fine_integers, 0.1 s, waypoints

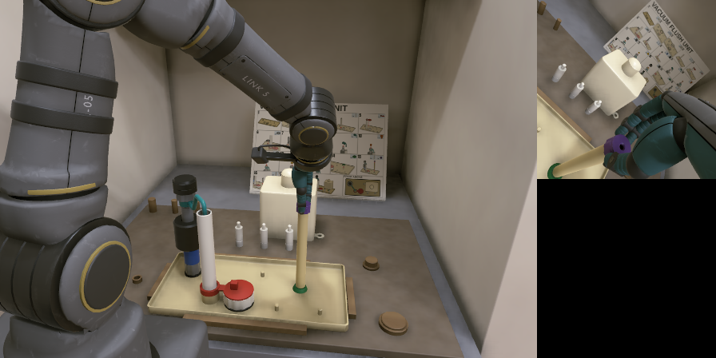R 414 -214 217, 0 0 -100, 100 0 0, 19, tips 13 22 105, 18 54 105, 4 54 106. Base. Camera -222 -237 541, 91 12 -40, 13 -99 0
41383,-21392,21665,-22190,-22198,15,1938,1298,2204,10460,1752,5390,10541,371,5415,10587,0,0,0

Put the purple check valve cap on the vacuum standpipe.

41417,-21420,21236,-22303,-22036,-47,492,1394,3199,10187,1722,4857,10406,323,4962,10353,4,56,0
